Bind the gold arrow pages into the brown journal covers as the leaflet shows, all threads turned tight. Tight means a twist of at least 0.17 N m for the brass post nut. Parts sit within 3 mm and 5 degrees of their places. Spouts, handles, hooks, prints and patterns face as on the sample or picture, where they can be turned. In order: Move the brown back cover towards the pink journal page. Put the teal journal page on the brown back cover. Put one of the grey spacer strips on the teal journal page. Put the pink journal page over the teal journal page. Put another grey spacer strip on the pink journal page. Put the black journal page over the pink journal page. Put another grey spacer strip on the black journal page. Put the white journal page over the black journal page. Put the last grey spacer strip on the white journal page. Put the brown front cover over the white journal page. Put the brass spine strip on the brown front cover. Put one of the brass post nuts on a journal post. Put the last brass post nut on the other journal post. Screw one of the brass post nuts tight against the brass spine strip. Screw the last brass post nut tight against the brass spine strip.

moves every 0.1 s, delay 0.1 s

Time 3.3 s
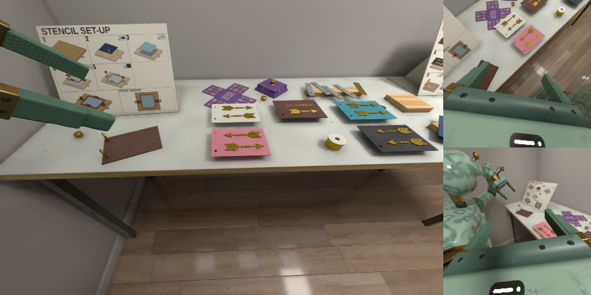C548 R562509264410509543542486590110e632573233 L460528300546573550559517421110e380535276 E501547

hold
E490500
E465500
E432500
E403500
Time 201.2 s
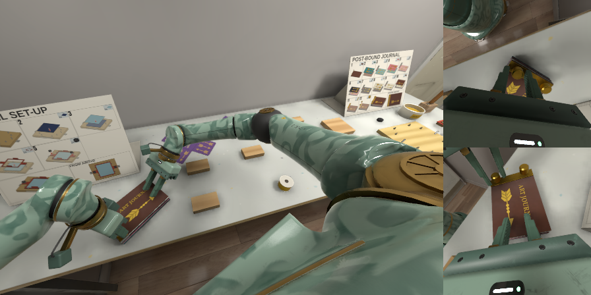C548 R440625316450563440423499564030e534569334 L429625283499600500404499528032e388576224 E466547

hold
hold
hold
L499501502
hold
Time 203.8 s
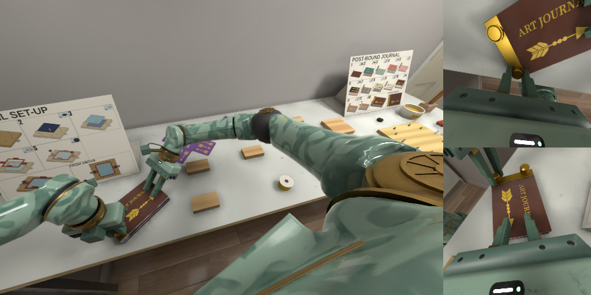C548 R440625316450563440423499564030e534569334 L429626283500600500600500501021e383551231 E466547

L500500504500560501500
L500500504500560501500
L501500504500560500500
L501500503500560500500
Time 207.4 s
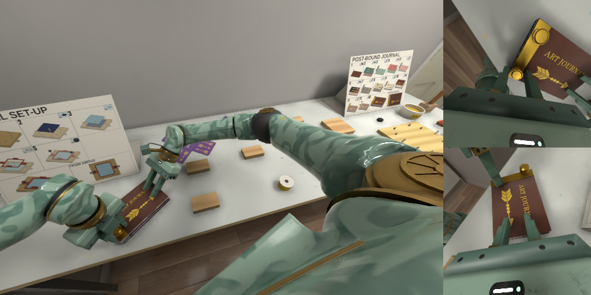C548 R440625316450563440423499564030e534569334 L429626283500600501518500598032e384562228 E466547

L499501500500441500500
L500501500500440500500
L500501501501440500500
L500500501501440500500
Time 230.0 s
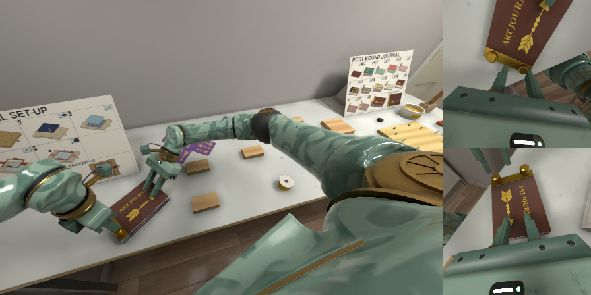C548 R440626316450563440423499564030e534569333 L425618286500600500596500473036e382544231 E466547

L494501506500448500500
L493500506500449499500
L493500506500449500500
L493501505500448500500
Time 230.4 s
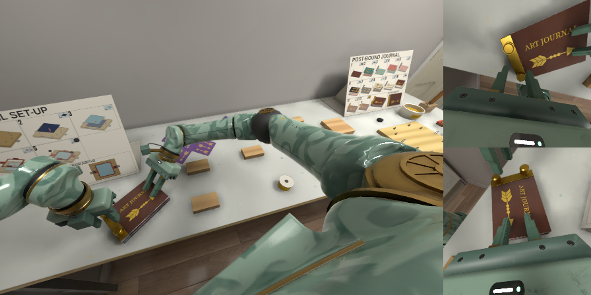C548 R440626316450563440423499564030e534569333 L422618288500600500588500547036e382549230 E466547

L493501505500448500500
L493501505500449500500
L494501505501449500500
L494500506501448500500
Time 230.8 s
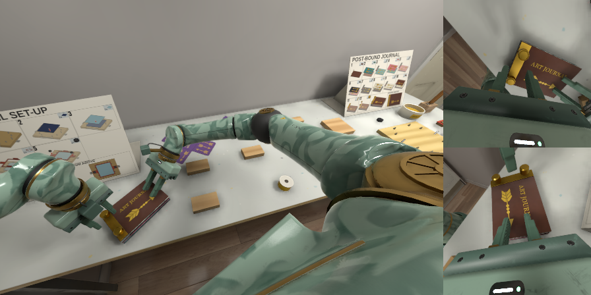C548 R440626316450563440423499564030e534569333 L419619291500600500531500595036e382554229 E466547

L493500506500448500500
L493501505500449500500
L494501505500449500500
L493500505500449499500
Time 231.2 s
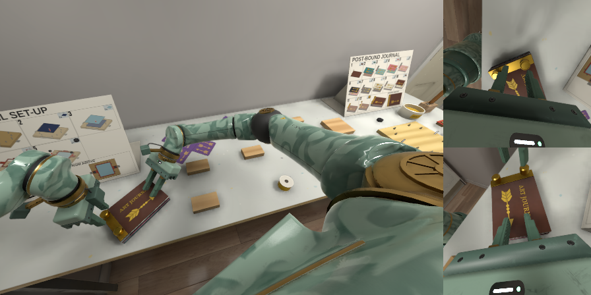C548 R440626316450563440423499564030e534569333 L417618293500600500456500590036e383559229 E466547

L494500505500452499500
L494501505500457500500
L496501504500467500500
L497501503500477500500e501502500
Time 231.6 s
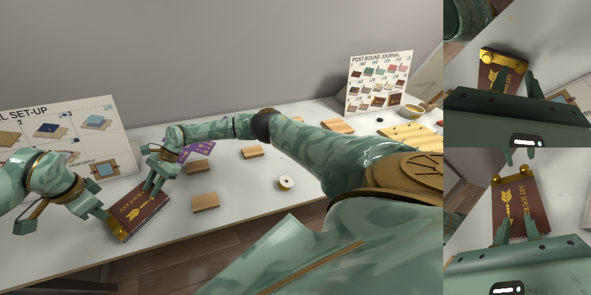C548 R440626316450563440423499564030e534569333 L414618295500600500410500543036e385564229 E466547

L498501502500488500500
hold
hold
hold
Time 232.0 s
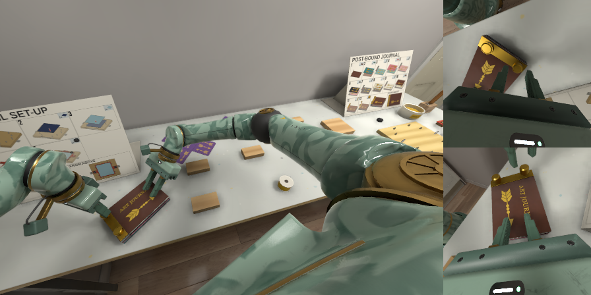C548 R440626316450563440423499564030e534569333 L414619295500600500404500528036e385564229 E466547

hold
L499507501
L498514501
L499517501
L500514501
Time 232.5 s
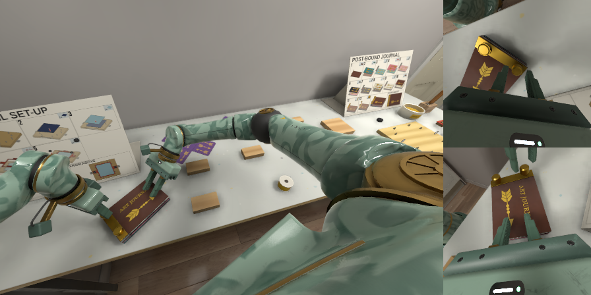C548 R440626316450563440423499564030e534569333 L414623295500600500404500528036e386566229 E466547

L500509500
hold
hold
hold
L499500501500500500464
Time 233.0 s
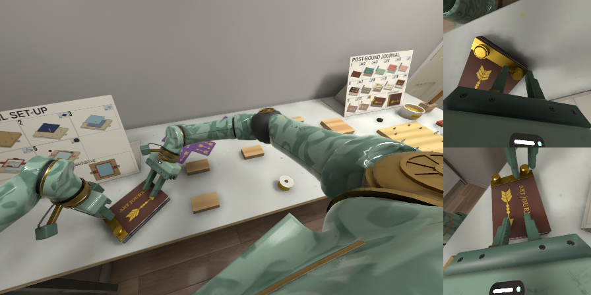C548 R440626316450563440423499564030e534569333 L414625295500600500404500528036e386567228 E466547

L499500502
hold
hold
L500500502500513500495
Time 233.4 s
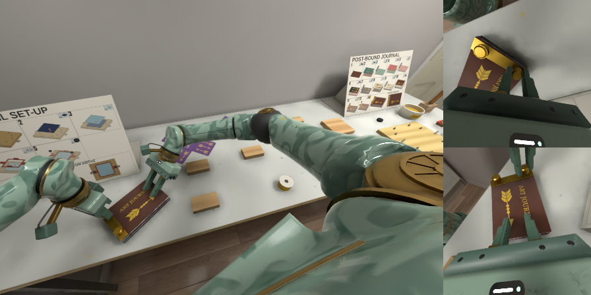C548 R440626316450563440423499564030e534569334 L414625295500600500404500528021e386567229 E466547

L500500502500536500500
L500500502500552500494
L500500502500558501500
L500500502500559501500
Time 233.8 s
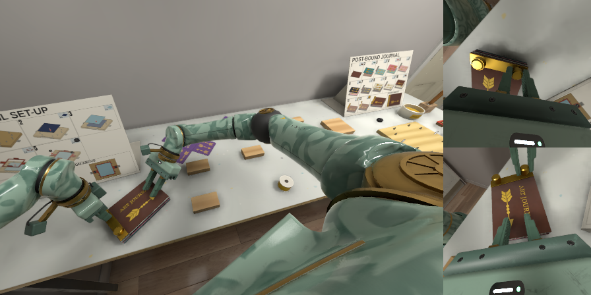C548 R440626316450563440423499564030e534569334 L414625295500600500433500574021e385563230 E466547

L500500501500558500500
L500500501500558500500
L500500501500558501500
L501500501500558501500
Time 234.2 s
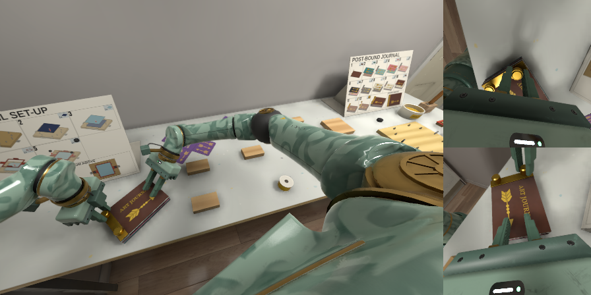C548 R440626316450563440423499564030e534569333 L414625295500600500513500599021e384557231 E466547

L501500501499558500500
L500500501499558500500
L500500500499558500500
L500500500500558501500
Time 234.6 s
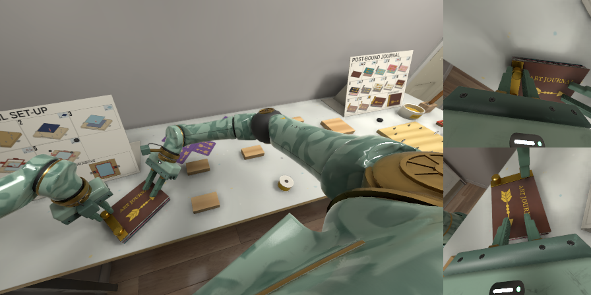C548 R440626316450563440423499564030e534569333 L414625295500600500583500555021e383551232 E466547

L500500500500558501500
L500500500499558501500
L499500500499558501500
L499500500499558501500
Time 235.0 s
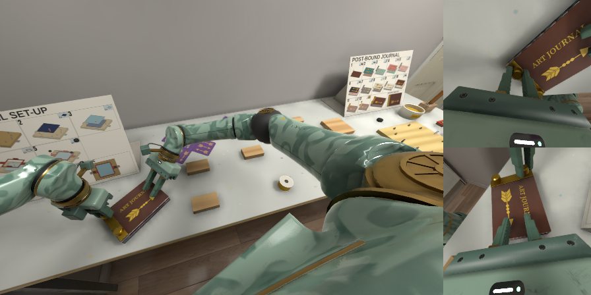C548 R440626316450563440423499564030e534569333 L414626295500600500596500473021e384546234 E466547

L499500500499558501500
L499500500500558501500
L499500501500558501500
L498500501500557501500
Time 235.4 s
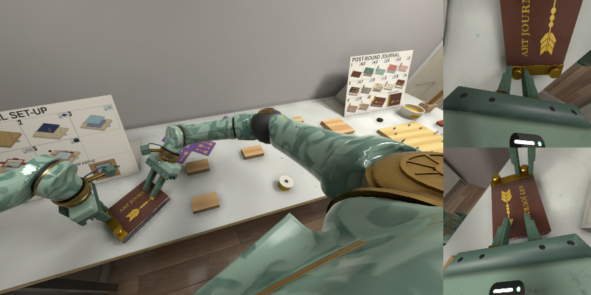C548 R440626316450563440423499564030e534569333 L414626295501600500542500409021e384542236 E466547

L498500501500558501500
L498500501500558501500
L498500501500558501500
L498500502500558501500
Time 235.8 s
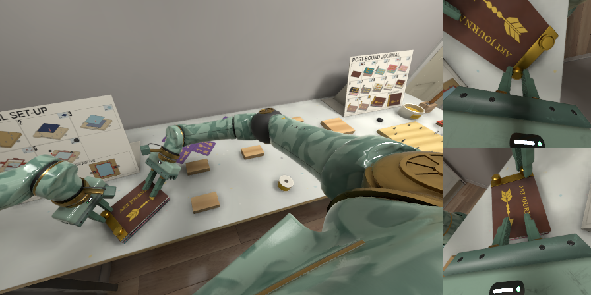C548 R440626316450563440423499564030e534569333 L414626295501600500459501409021e385538237 E466547

L498500502500558501500
L499500502500545501511
L499500502500522501500
L499500501500506501500
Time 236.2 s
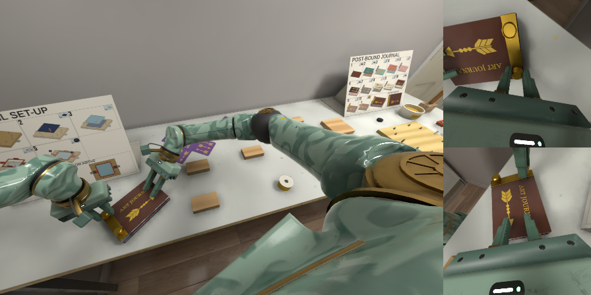C548 R440626316450563440423499564030e534569333 L414626295501600500409501458032e386536238 E466547

L499500501
L499500501500486500500
L499501501500463500500
L499501501500446500500
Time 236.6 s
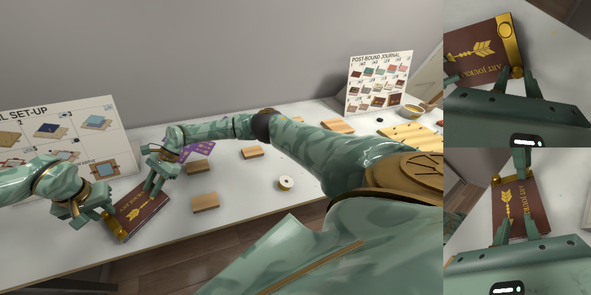C548 R440626316450563440423499564030e534569333 L414625295500600500416500446032e385537238 E466547

L500501501500441500500
L500500500501440500500
L500500500501440499500
L499501501501441499500
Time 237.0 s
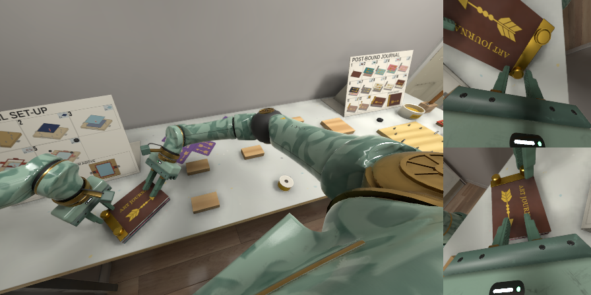C548 R440626316450563440423499564030e534569333 L414626295500600500486500401032e384540236 E466547

L499501501500440500500
L500500501500440500500
L500500501500441500500
L499501500501440499500
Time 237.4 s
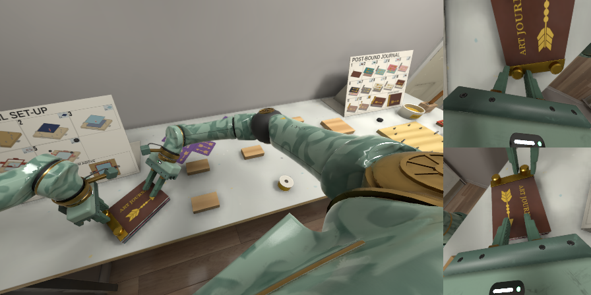C548 R440626316450563440423499564030e534569333 L414625295500600500568500427032e384544235 E466547

L499501500501440500500
L499500501500441500500
L500500501500441500500
L500501500500440500500
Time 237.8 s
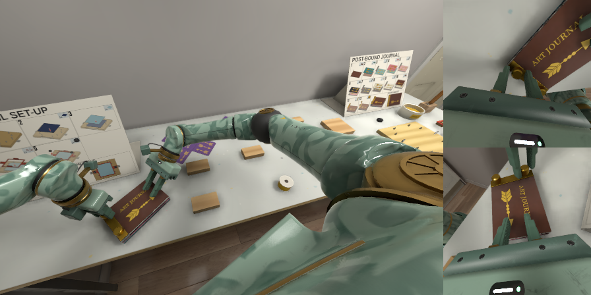C548 R440626316450563440423499564030e534569333 L414625295500600500600500506032e383549233 E466547

L500501500501440500500
L499501501501440499500
L499500501500440499500
L499500501500440500500
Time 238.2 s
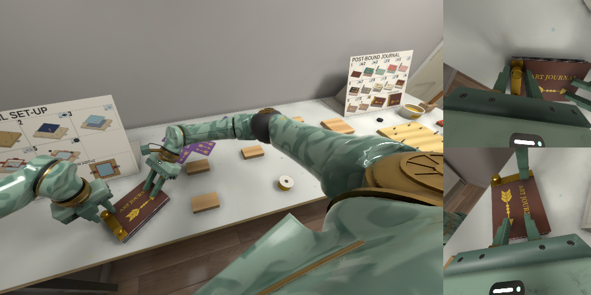C548 R440626316450563440423499564030e534569333 L414625295500600500558499581032e383555231 E466547

L500501501500441500500
L500501500500441500500
L499501500500440500500
L499501501500440500500
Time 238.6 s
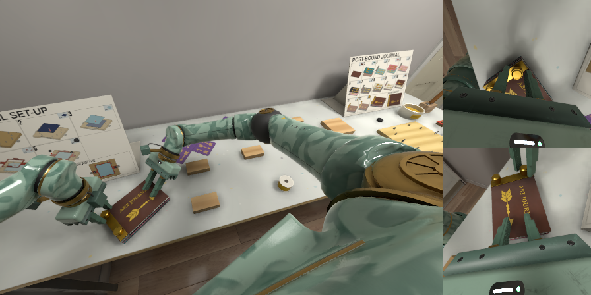C548 R440626316450563440423499564030e534569333 L414625295500600500475500597032e384561230 E466547

L500501501500440500500
L500500501500440500500
L500500500501441500500
L500501500501454500500
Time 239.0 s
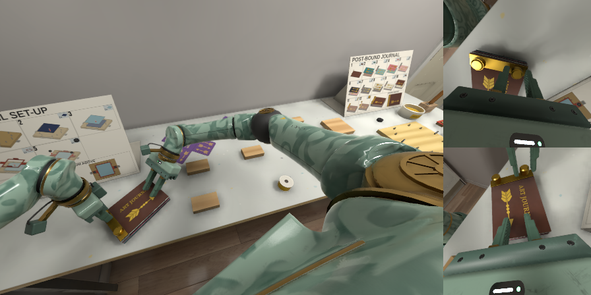C548 R440626316450563440423499564030e534569333 L414625295500600500409500541032e386567229 E466547

L500501501500477500500
hold
hold
hold
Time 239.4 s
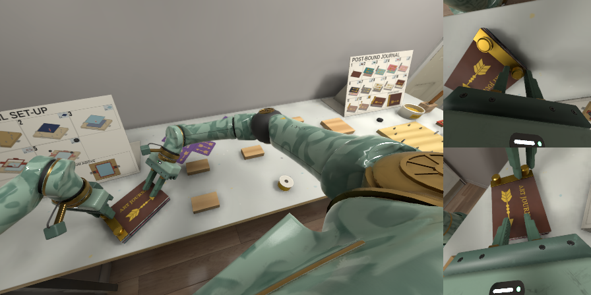C548 R440626316450563440423499564030e534569333 L414626295500600500401500511032e387569229 E466547

L499500500500500499468
hold
hold
L499501500
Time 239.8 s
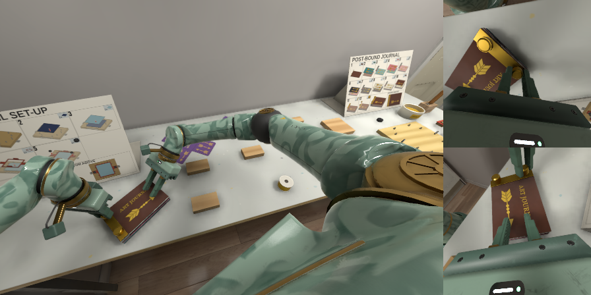C548 R440626316450563440423499564030e534569333 L414625295500600500401500511022e387569228 E466547

L499501500500514500494
L499501500500537501500
L499501501500554501500
L499501501499559500500
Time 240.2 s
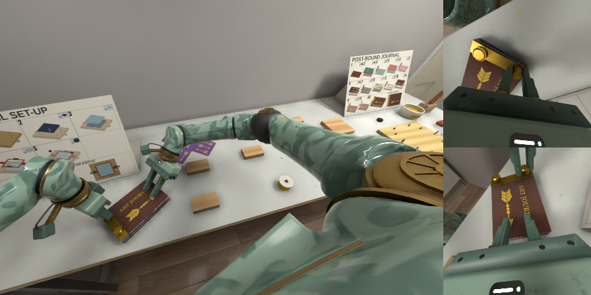C548 R440626316450563440423499564030e534569334 L414625295500600501416500554021e385565229 E466547

L499501500499559501500
L499501500500559501500
L499501500500560501500
L500501500500560501500
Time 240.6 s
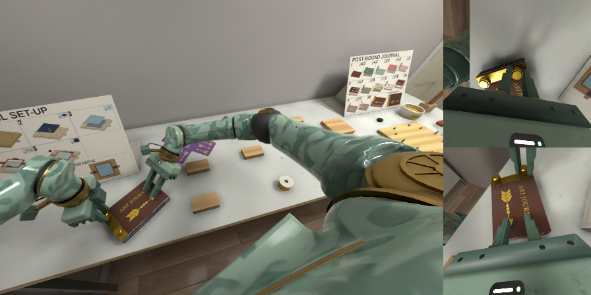C548 R440626316450563440423499564030e534569333 L414626295500600500489500599021e384559230 E466547

L500501500499559501500
L500501500499559501500
L500501500499560500500
L499501500499560500500
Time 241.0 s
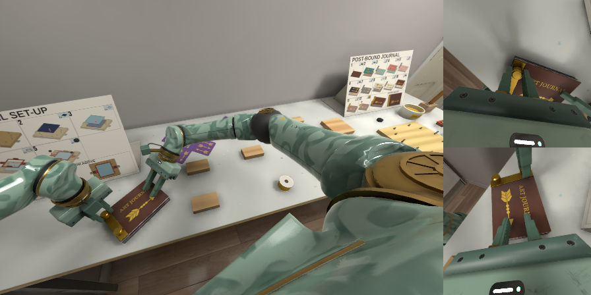C548 R440626316450563440423499564030e534569333 L414626295500600501569500572021e383553232 E466547

L499501500499560500500
L499501500499559501500
L499501500499559501500
L499501500499560501500
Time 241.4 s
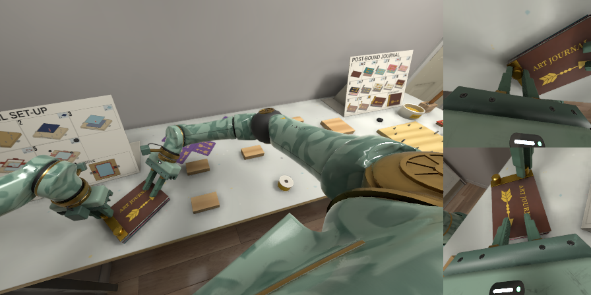C548 R440626316450563440423499564030e534569333 L414626295500600500600500493021e383548233 E466547

L499501500499560501500
L499501500500560501500
L499501500500560501500
L499501500499559501500
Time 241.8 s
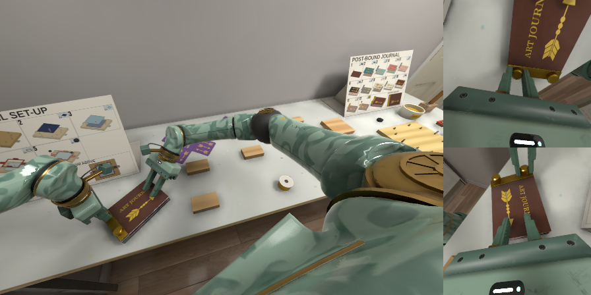C548 R440626316450563440423499564030e534569333 L414626295501600501557500418021e384544235 E466547

L499501500499559501500
L499501500500560501500
L499501501500560501500
L499501501499560501500
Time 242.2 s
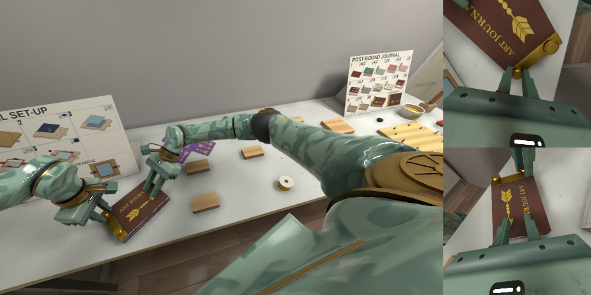C548 R440626316450563440423499564030e534569333 L414626295500600500473501404021e384539237 E466547

L499501501499560501500
L499501501500559501500
L499501501500546501511
L499501501499523501500
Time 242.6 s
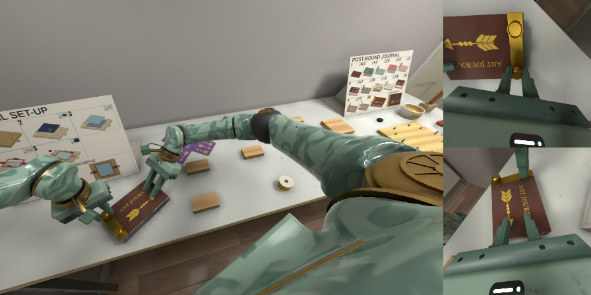C548 R440626316450563440423499564030e534569333 L414626295500600501412501453032e385536238 E466547

hold
L499500501500501500500
L499500501500487500500
L499500501500463500500
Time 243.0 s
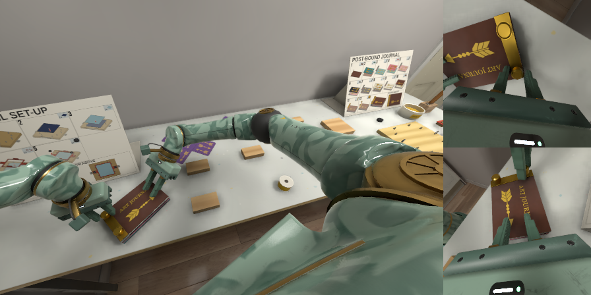C548 R440626316450563440423499564030e534569333 L414626295500600500412500452032e386536238 E466547

L500500501501446499500
L500501500501441499500
L499501500500440500500
L499500501500440500500
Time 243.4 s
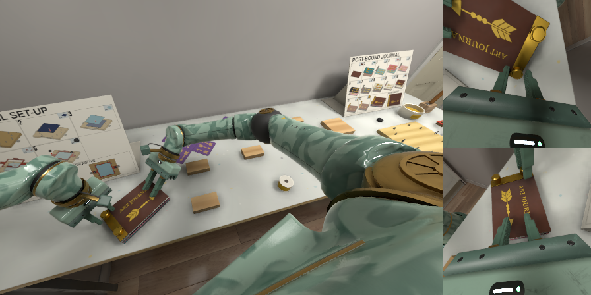C548 R440626316450563440423499564030e534569334 L414626295500600500476500403032e385540237 E466547

L500500501501440500500
L500501500501440499500
L499501501501440499500
L499501501500440500500
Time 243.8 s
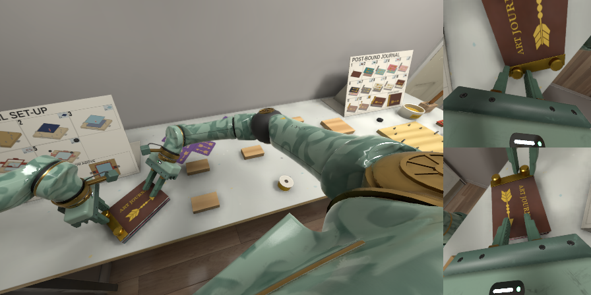C548 R440626316450563440423499564030e534569334 L414626295500600501561500420032e384544235 E466547

L500500501500440500500
L500500500500440499500
L499500500501441499500
L499501501500441500500
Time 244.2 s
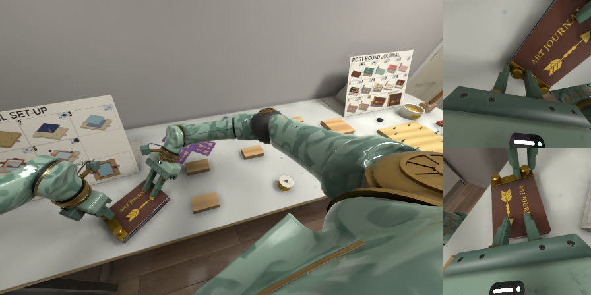C548 R440626316450563440423499564030e534569333 L414626295500600500600500496032e383548233 E466547

L500501501500440500500
L500501501500440500500
L500501500500440500500
L499501500500440500500
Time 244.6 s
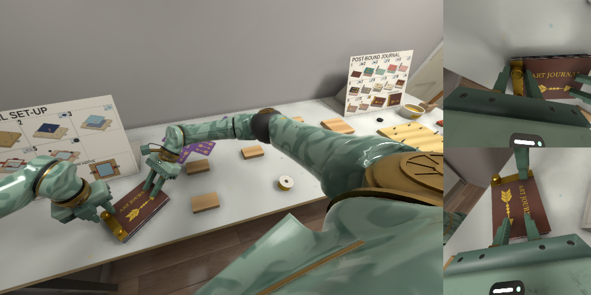C548 R440626316450563440423499564030e534569333 L414626295500600500566500575032e383554232 E466547

L499500501501441500500
L500500501501441500500
L500501501500440499500
L499501501500440499500
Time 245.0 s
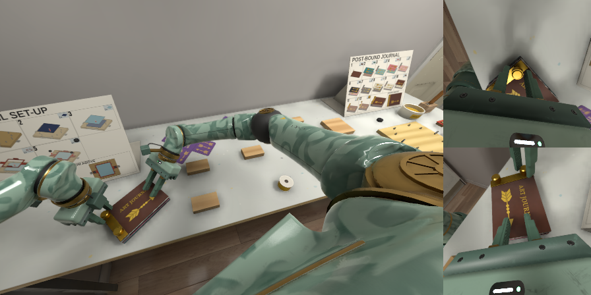C548 R440626316450563440423499564030e534569333 L414626295500600500484500599032e384560230 E466547

L499501500500440500500
L500500500500441500500
L500500501500441500500
L500501501500440500500
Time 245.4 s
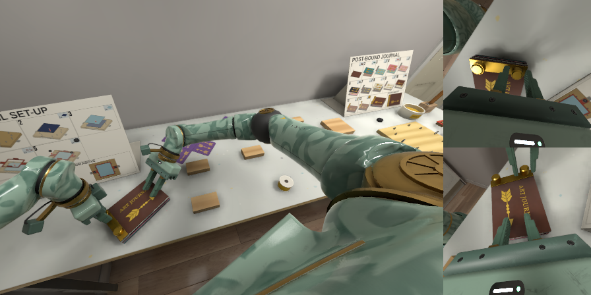C548 R440626316450563440423499564030e534569333 L414626295500600500413500550032e386566229 E466547

L500501501500453500500e503509498
L500501501500477500500
hold
hold
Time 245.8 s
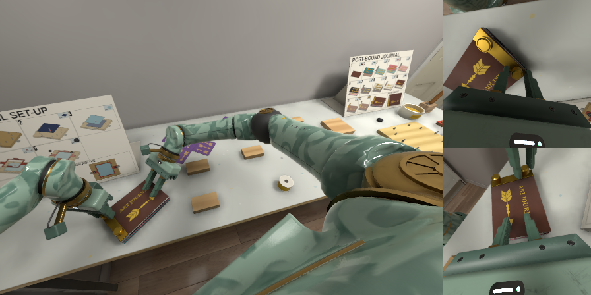C548 R440626316450563440423499564030e534569333 L414626295500600500400500509032e387568229 E466547

L499500500
L499500500500500500468
hold
hold
hold
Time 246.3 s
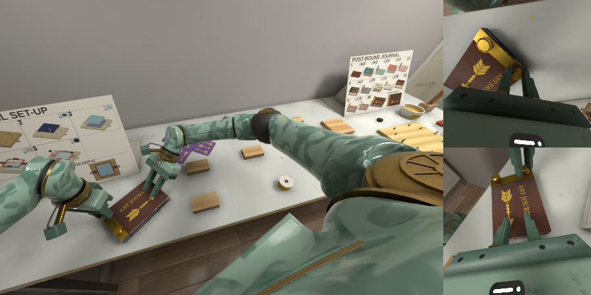C548 R440626316450563440423499564030e534569333 L414626295500600500400500509022e386568228 E466547

L499501501500514500494
L499501501500537500500
L499501501500554500500
L500501501499559500500
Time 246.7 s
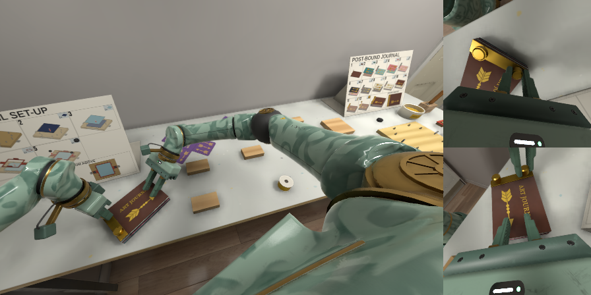C548 R440626316450563440423499564030e534569333 L414626295500600501415500553021e385565229 E466547

L500501500499559501500
L500501500500560501500
L500501500500560500500
L500501500499560500500
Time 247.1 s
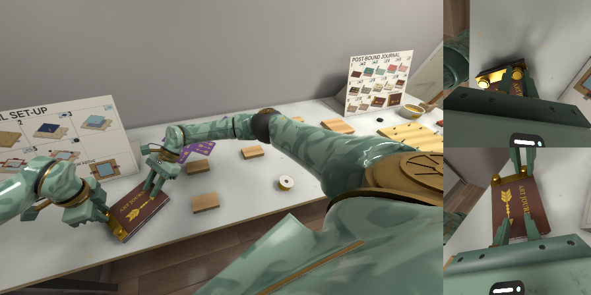C548 R440626316450563440423499564030e534569333 L414626295500600501487500599021e384559230 E466547

L500501500499560501500
L500501500500560501500
L500501500499560500500
L500501500499560500500
